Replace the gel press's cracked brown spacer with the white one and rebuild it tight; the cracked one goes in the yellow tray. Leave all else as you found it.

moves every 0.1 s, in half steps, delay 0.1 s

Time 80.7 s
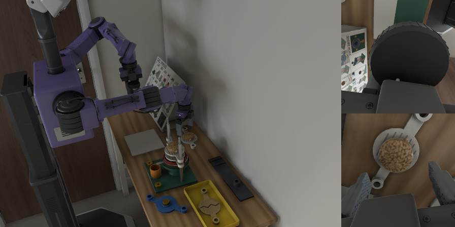C532 R507731583500600499444499417093e471644515 L447670577500600500405500468031e404610649

hold
hold
hold
R511510491
R521522485
R523542483
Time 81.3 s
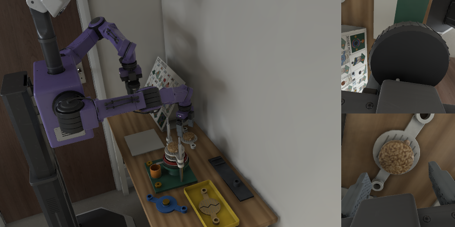C532 R507732583500600500444500417093e471644514 L447670577500600500405500468031e404610649

R519554485
R511552491
R506538496
R500520500
hold
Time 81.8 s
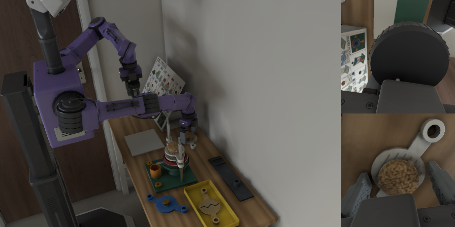C532 R511742580500600499444499417093e469652516 L447670577500600500405500468031e404610649

R500502500
hold
R500502500500500500484
hold
hold
hold
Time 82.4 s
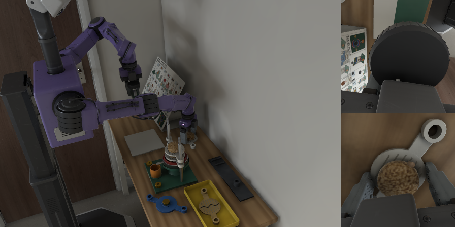C532 R511743580500600500444500417084e469652517 L447670577500600500405500468031e404610649

R500502498500500500492
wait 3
R500490500500500500490e506502492
R500474500e511490487
R500448500e519470481
R500426500e521450479
R498412500
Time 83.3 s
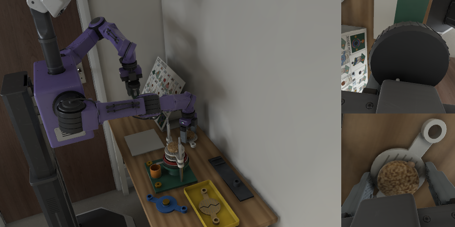C532 R511739580500600500444500417083e471650514 L447671577500600500405500468031e404610649

R498406500
R500406500
R500406498
R500406498
R498404500e503448484
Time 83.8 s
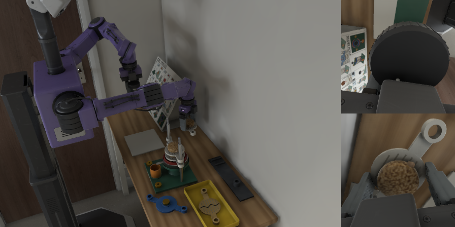C532 R511720580500600500444500417083e474637510 L447670577500600500405500468031e404610649

R498400498e503452484
R498394496
R495382484
R492374470500498500500e499428454
R485374447e502426432
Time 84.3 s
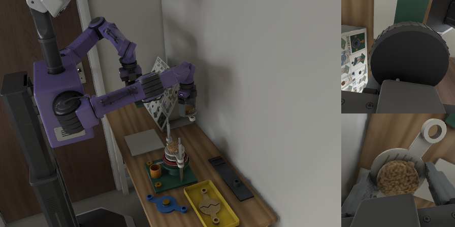C532 R511701580500600500444500417083e474625506 L447670577500600500405500468031e404610649

R477384423500496502500
R470406398498496502500
R465430380498494502500e492446372
R460458366498494502500e489466360
R459478360498494502500e483482355
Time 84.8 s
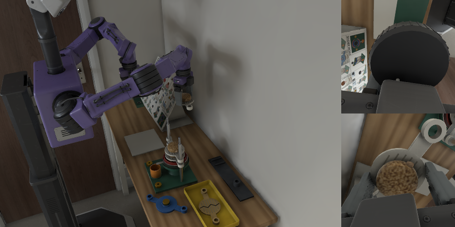C532 R506676563501600500446501416083e474610486 L447670577500600500405500468031e404610649

R457490358498494502500e473492355
R457498358498494502500e465504360
R458500362498494502500e458514364
R460504372498494502500e454524377
R468516396
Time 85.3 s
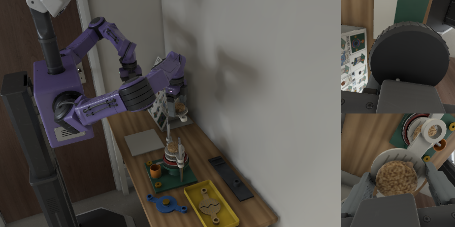C532 R499673537501600501449501414083e469608455 L447670577500600500405500468031e404610649

R475530423
R485538455
R493538478
R498526494500498500500
R498512498
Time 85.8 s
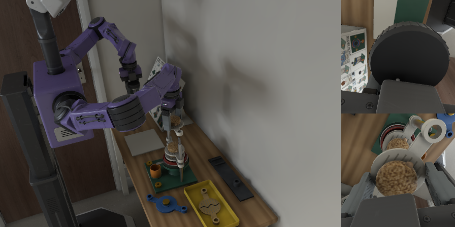C532 R493677518500600500451500413083e463614440 L447670577500600500405500468031e404610649

hold
hold
hold
hold
R500510502500502500500
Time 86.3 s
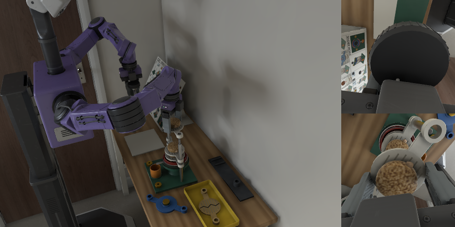C532 R493680518500600500452500412083e463614440 L447670577500600500405500468031e404610649

R500520502
R498532500
R498536500
R498536500
R500532500e506516498
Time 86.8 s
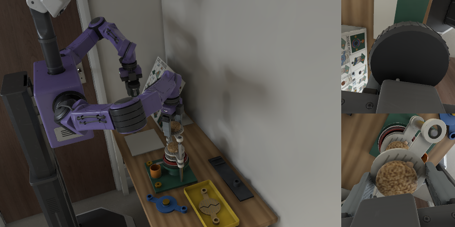C532 R493685518500600500451500413083e464616440 L447670577500600500405500468031e404610649

R500524500e506516500
R500518498
R498510500
hold
hold
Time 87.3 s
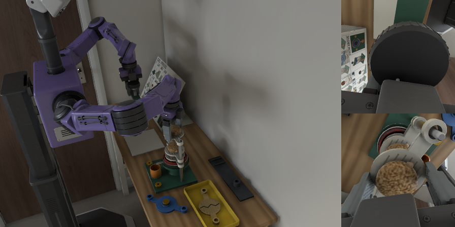C532 R493689518500600500451500413084e465618441 L447670577500600500405500468031e404610649

hold
hold
R500510498
R500524498
R500540498
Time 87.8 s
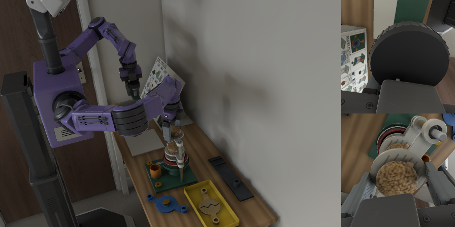C532 R493690518500600500451500413083e465618441 L447670577500600500405500468031e404610649

R500550498
R500554498
R500554498
R500544498e508520506
R500532498
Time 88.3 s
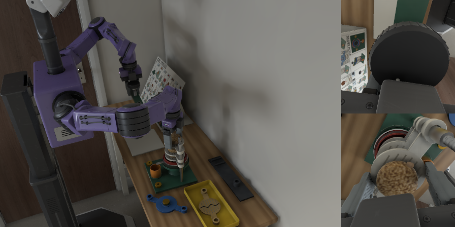C532 R493701518500600500451500413083e467621442 L447670577500600500405500468031e404610649

hold
hold
hold
R500502498500500500510
hold
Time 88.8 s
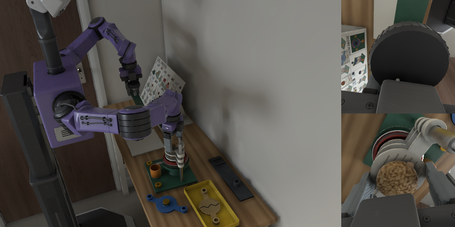C532 R493704518500600500451500413089e468623442 L447670577500600500405500468031e404610649

R500500500
hold
hold
hold
hold
hold
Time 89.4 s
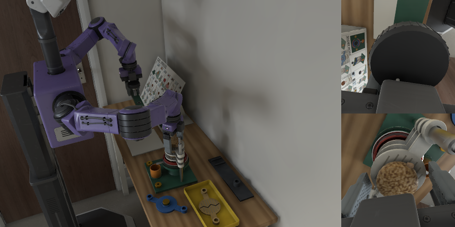C532 R493704518500600500451500413093e468623442 L447670577500600500405500468031e404610649

hold
R498482500
R498462500
R498424500
R500392500e484464493
R500370500e479458491
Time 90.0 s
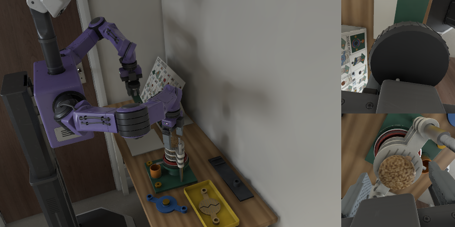C532 R493696518500600500451500413093e466621441 L447670577500600500405500468031e404610649

R498366498498496500500e480458493
R497392486498482500500
R494426472498462500500
R491462450500434500500
R488484433500412500500
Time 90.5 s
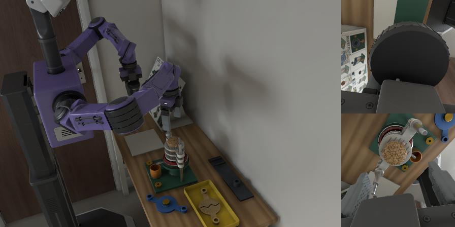C532 R492674515500600500463500407093e462614438 L447670577500600500405500468031e404610649

R485494421500396500500
R485498417498390500500e456562437
R485500415498386500500e450562439
R485502415498386500500
R485504415498386500500
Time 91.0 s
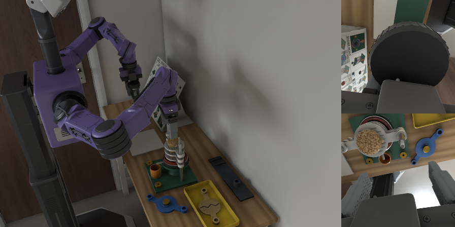C532 R490672500500600500530500405093e453624425 L447670577500600500405500468031e404610649

R483508413498386500500
R483518413498386500500
R485534413498386500500
R485562415498388500500
R485590417498390502500
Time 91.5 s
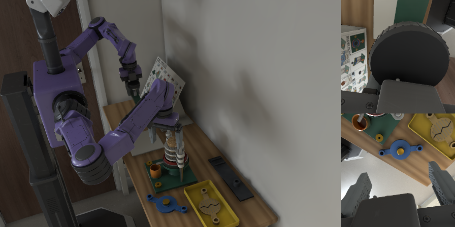C532 R487676480501600500595500467093e439637415 L447670577500600500405500468031e404610649

R486620429498404502500
R488642441500422500500
R491658458500444500500
R494664472500462498500
R497660484498478498500
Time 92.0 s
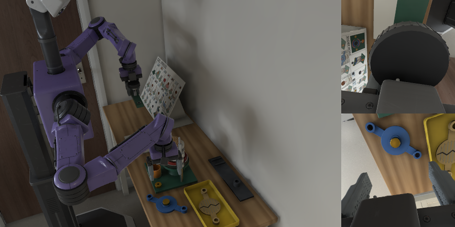C532 R484700467499600500597501524093e423651411 L447670577500600500405500468031e404610649

R498646492500488498500
R498614496e514500503
R500580498500498498500e512500501
R500544500
hold
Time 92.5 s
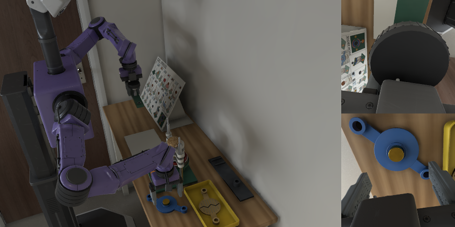C532 R484730465499600500594501534093e424653411 L447670577500600500405500468031e404610649

hold
hold
hold
R495510512
R491522525
R490542529
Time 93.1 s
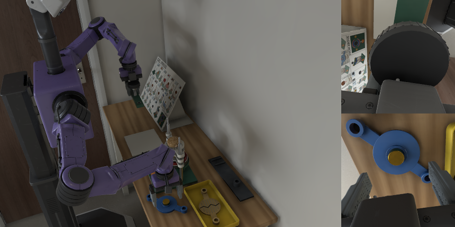C532 R484732466500600500594500534093e425653411 L447670577500600500405500468031e404610649

R493556524
R495554512
R498540504
hold
R500508500
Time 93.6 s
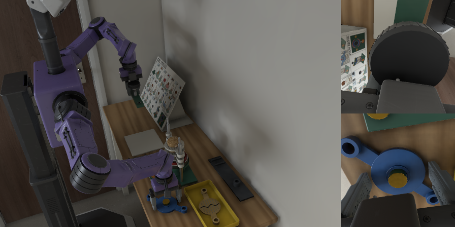C532 R482742470500600500594500534093e436645414 L447670577500600500405500468031e404610649

hold
hold
hold
R498500500500500500484
hold
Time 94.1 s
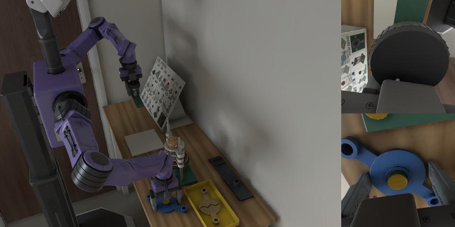C532 R482742470500600500594500534092e438643414 L447670577500600500405500468031e404610649

hold
hold
R500500500500500500492
hold
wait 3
R500482500500500500490
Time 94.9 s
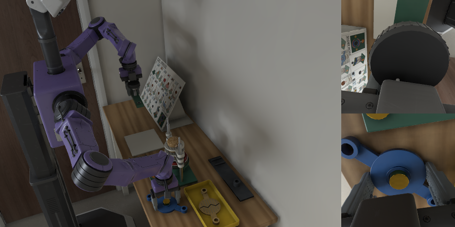C532 R482742470500600500594500534084e438643414 L447670577500600500405500468031e404610649

R500462500
R500422502
R500386500
R498358500
R498346498
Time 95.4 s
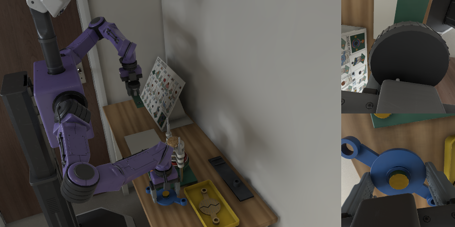C532 R482729470500600500594500534084e428651412 L447670577500600500405500468031e404610649

R500342498
R500340502
R503336512500504500500
R506336528500512500500
R512348559500526500500
